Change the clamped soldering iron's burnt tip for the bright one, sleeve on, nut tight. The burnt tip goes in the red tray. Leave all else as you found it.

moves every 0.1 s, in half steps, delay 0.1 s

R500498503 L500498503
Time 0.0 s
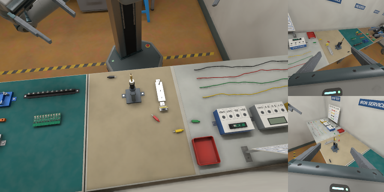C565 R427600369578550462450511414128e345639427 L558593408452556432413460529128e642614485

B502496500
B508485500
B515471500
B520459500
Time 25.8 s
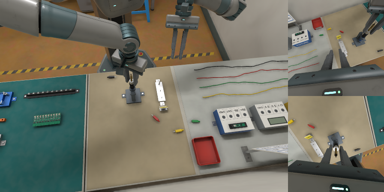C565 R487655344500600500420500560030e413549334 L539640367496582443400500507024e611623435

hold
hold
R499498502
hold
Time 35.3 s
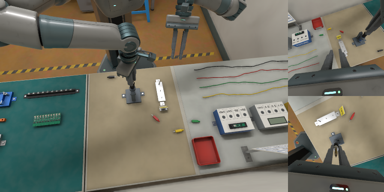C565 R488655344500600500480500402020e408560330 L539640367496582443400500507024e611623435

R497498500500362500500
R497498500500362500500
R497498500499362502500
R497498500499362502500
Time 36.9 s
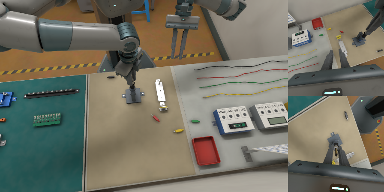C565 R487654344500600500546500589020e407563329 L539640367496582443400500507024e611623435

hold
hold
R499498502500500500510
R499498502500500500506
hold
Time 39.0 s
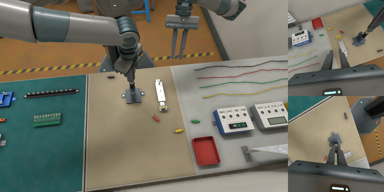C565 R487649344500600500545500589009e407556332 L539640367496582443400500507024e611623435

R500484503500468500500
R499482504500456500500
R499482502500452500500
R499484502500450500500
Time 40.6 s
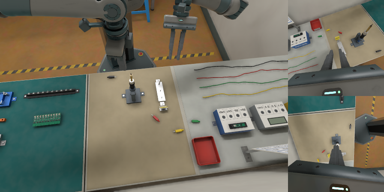C565 R480624341500600500511500599000e396547338 L535639365495582443400500509024e610619433

hold
R503500505500508500530
R506504505500516500500
R509508507500526500500
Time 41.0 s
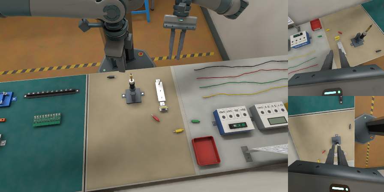C565 R481624341500600500515500599030e396547338 L536639365495582443400500509024e610619432

R512510507500534500500
R514512508500542500500
R515514510500544500500
R515514510498546499500
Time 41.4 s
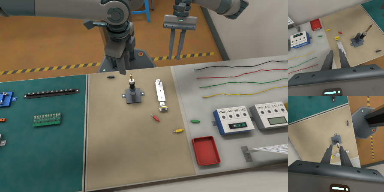C565 R483626342500600500534500594030e398545338 L536639365495582443400500509024e610619432

R515514510498546499500e527496498
R515514510500546500500e525498497
R515516510500544500500e528498497
R514518508500544500500e527496498
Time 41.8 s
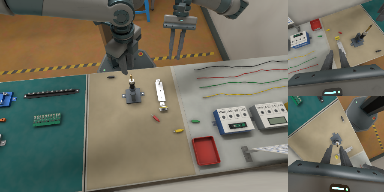C565 R485629343500600500558500581030e402544338 L536639365495582443400500509024e610619432

R512518507500544500500e521496499
R508520506500546500500e518498499
R506520505498546499500e517498498
R503524502498546499500
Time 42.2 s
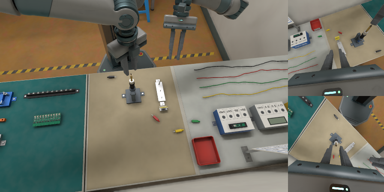C565 R487633344500600500578500563030e405543338 L536639365495582443400500509024e610619432

R502524501498544499500
R499526502500544500500
R500526503500544500500
R500526503500546500500
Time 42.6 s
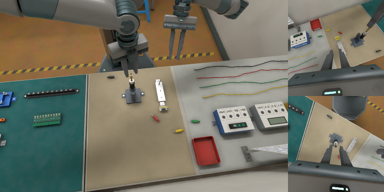C565 R488637344500600500592500540030e407542338 L536639365495582443400500509024e610619432

R500526503500546500500
R499526502500544500500
R499526502500544500500e511508496
R499526502500544500500e509510495
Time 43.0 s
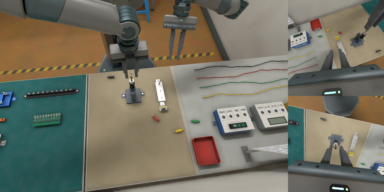C565 R488642344500600500599500514030e410541338 L536639365495582443400500509024e610619432

R499526502498546499500e509514492
R499524502498546499500e510516490
R500526503500544500500e509518489
R499528502500542500500e510522487
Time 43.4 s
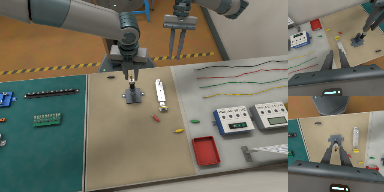C565 R488647344500600500599500486030e411543337 L536639365495582443400500509024e610619432

R499532502500538500500e508526486
R499534502500526500500e510528485
R499534502500514500500e510528485
R500524503e507522488
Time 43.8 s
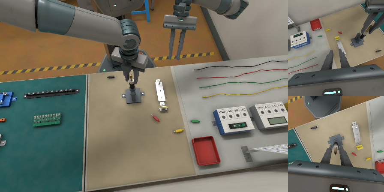C565 R488653344500600500594500467030e412546335 L536639365495582443400500509024e610619432

R500512503
hold
hold
hold
R499500502498500499482
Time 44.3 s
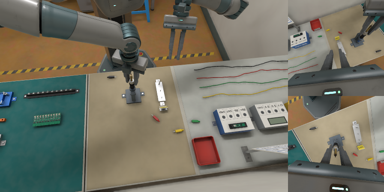C565 R488655344500600500594500466030e413549334 L536639365495582443400500509024e610619432

hold
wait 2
R500496500500500500492
R499494502
R497492500500476500500
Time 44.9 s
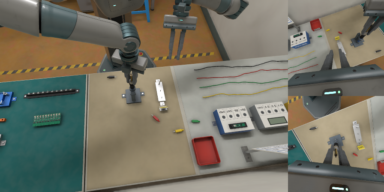C565 R488655344500600500594500466020e413549334 L536639365495582443400500509024e610619432

R497492500500430500500
R499492502500390500500
R499494502500368500500e490530487
R499498502500362500500
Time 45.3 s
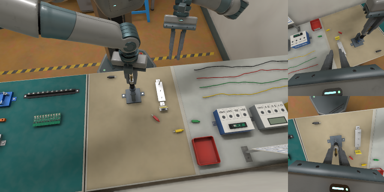C565 R488654344500600500600500507020e411551333 L536639365495582443400500509024e610619432

R499500502500360500500
R499498502500384500500e495526491
R500498503500430500500
R499498502500470500500
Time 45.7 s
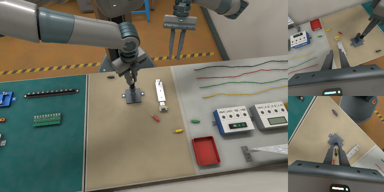C565 R487654344500600500572500569020e410554332 L536639365495582443400500509024e610619432

hold
hold
hold
R500498503500500500510
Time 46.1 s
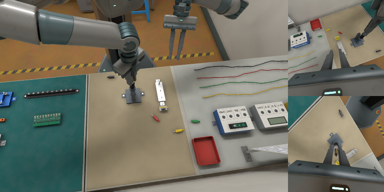C565 R487654344500600500562500578020e409556331 L536639365495582443400500509024e610619432

R500498503500500500506
R500496503
R499488502
R499478502
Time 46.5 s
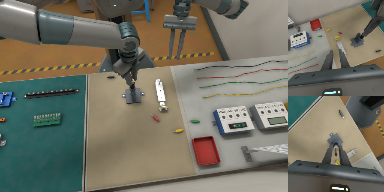C565 R488654344500600500562500578026e409556331 L536639365495582443400500509024e610619432

R499472502
R499472504
R499480504
hold
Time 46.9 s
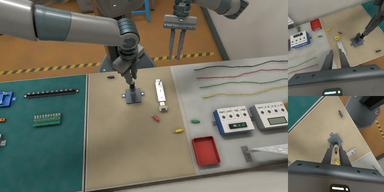C565 R487651344500600500562500578026e408553332 L536639365495582443400500509024e610619432

hold
hold
R499498502500500500474
hold
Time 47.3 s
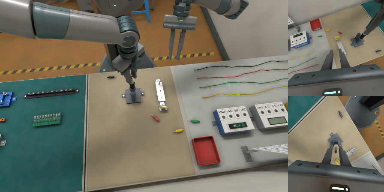C565 R487649344500600500562500578025e408553333 L536639365495582443400500509024e610619432

hold
hold
R499498502500496500500
R500492500500484500500
R500486500500468500500
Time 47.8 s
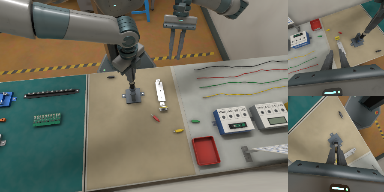C565 R487649344500600500562500578009e408553333 L536639365495582443400500509024e610619432

R499486502500456500500e500508497
R499488502500452500500e498512496
R499492502499450502500e499514494
R499492502500452500500
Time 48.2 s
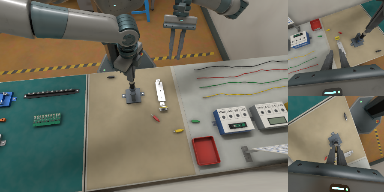C565 R487647344500600500543500590009e407553333 L536639365495582443400500509024e610619432

R500494503500466500500
hold
hold
hold
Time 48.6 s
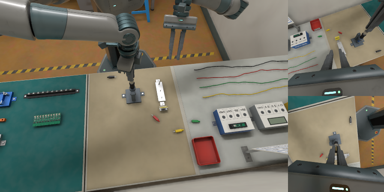C565 R487647344500600500523500597009e407555332 L536639365495582443400500509024e610619432

hold
R499478502
R499458502
R500436503
R500424503
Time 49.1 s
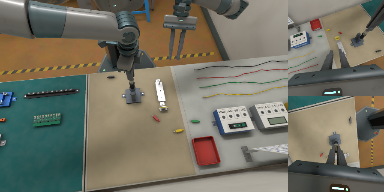C565 R487644344500600500522500597009e406553333 L536639365495582443400500509024e610619432

R500412503e492466517
R494408501500502500500
R467424487500512500500
R437448473500526500500 L496498499
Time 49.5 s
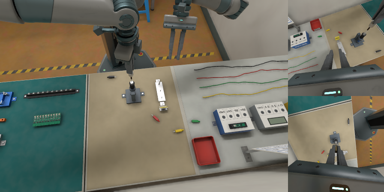C565 R487630344500600500523500597009e404547336 L536639365495582443400500509024e610619432

R410472459500536500500 L478494493500504500500
R396488454500542500500e400522517 L455488482500508500500
R390498452499544502500e398530519 L426482467500516500500
R390502452499544502500e401536521 L401476455500520500500
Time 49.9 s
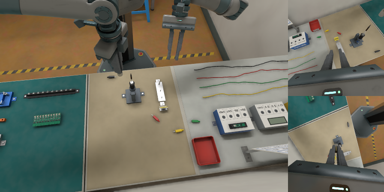C565 R475624338501600500540500592009e390546340 L533638364493582443401500511024e609618430

R390502452499544502500e406536525 L384474447500524500500
R390500452499544502500e409538528 L378470444500526500500
R392498453499542502500 L377470446500526500500
R400498456499540502500 L377470446497526500500
